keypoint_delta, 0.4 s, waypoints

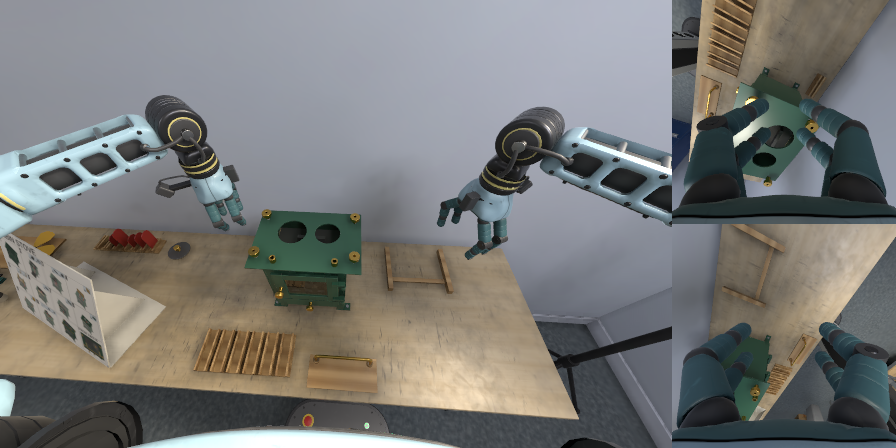R 267 404 309, -4 100 -3, 36 -2 -93, 70, tips 19 -42 131, 19 45 131, -19 45 131, -19 -45 131. L -235 405 364, 4 100 4, -37 -2 93, 31, tips 19 24 131, 19 -23 131, -19 -23 131, -19 23 131. Base. Camera 782, 0 77 64, 100 0 0

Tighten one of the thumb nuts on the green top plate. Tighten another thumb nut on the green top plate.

R462506508486498434513499541t500516500i500481500m500481500r500518500 L511513526475498503531498540m500501500r500500500 B500499500
